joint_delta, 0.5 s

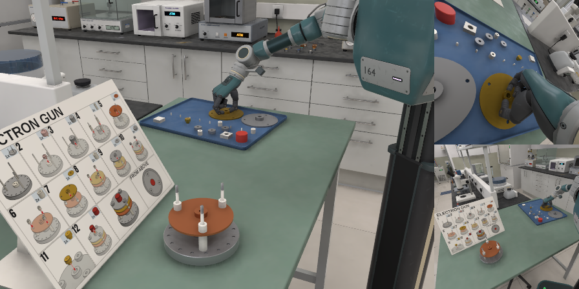R joints 100 130 -124 82 127 -45 -76, 149 -631 3, 0 -1 -100, 100 10 0, 10, tips 17 28 106, 18 63 107, 6 44 69, -10 40 61, -21 40 55. Torso joints 750. Base. Camera 805 635 523, -40 -82 -41, -90 44 -1

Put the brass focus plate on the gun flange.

R486506518513497497509490t501510495i503485493m500500495r500501496l500501497 B500500500
